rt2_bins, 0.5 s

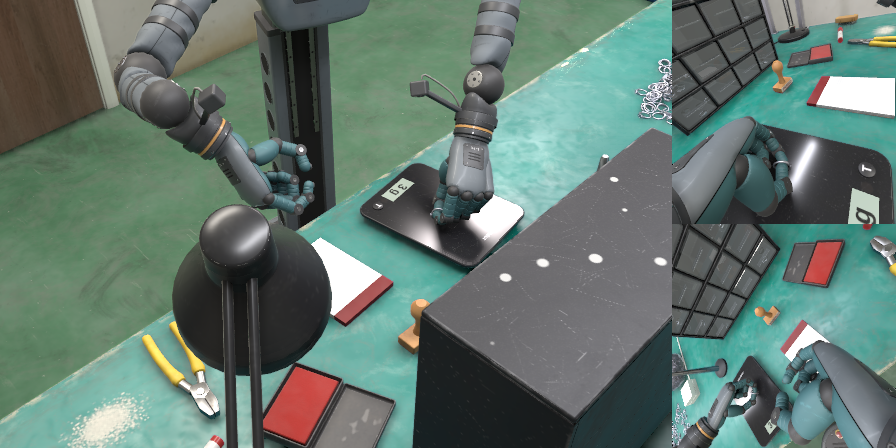R 550 -194 944, -5 95 -30, 69 -18 -70, 4, tips 17 33 106, 18 61 108, 6 43 74, -10 40 66, -21 39 59. L 559 2 798, -6 -36 -93, -95 32 -6, 0, tips 16 -41 105, 19 -50 108, 7 -45 62, -10 -43 56, -22 -42 51. Camera 1328 -457 1581, -70 26 -66, 38 92 -3

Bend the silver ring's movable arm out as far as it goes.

0 128 128 128 128 128 128 245 128 128 128 128 128 128 128 128 128 128 128 128 128 128 128 128 130 131 128 128 128 255 127 136 133 126 122 133 128 129 130 128 129 129 128 128 129
